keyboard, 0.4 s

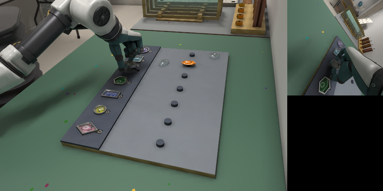R -69 351 637, 20 98 -7, 31 0 95, 16, tips 17 26 106, 18 68 108, 6 44 64, -10 42 57, -22 41 52. Base. Camera 380, -5 59 81, 100 8 0

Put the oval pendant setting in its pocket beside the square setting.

> d1 f14 w2 e1 x15
